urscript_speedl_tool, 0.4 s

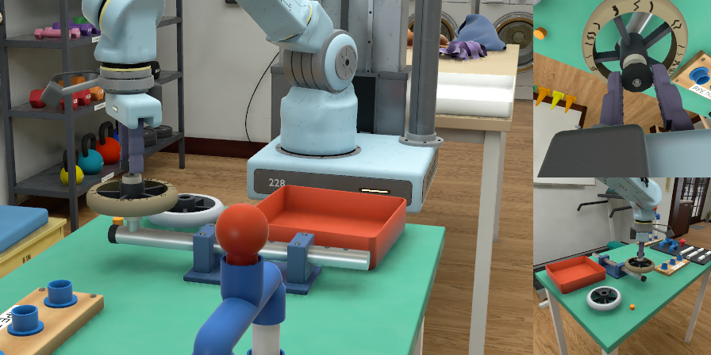R -176 277 1116, 0 100 0, 43 0 -90, 28. Camera 1198, 0 26 97, 100 -1 0

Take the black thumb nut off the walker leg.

speedl(in_tool([-0.002, 0.001, -0.004, 0.00, 0.00, -0.12]), a=5)
rq_move(255)
